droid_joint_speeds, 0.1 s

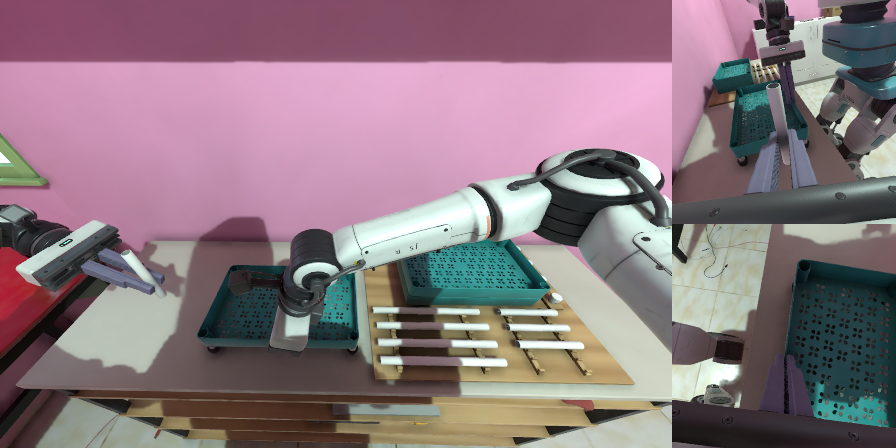R joints 95 7 -106 105 -91 54 9, 346 115 60, 0 34 -94, 100 -2 -1, 2. L joints 70 68 -81 58 149 -103 70, 420 362 150, -17 -89 -42, -98 19 0, 13. Torso joints 299. Base. Head 0 40. Camera 155 0 518, 77 0 -64, 0 -100 0

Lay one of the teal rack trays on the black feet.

[-0.03, 0.01, -0.02, -0.03, -0.02, -0.02, -0.03, 1.00, 0.00, 0.00, 0.00, 0.00, 0.00, 0.00, 0.00, 1.00, 0.000, 0.000, 0.000, 0.00, 0.00, 0.00]
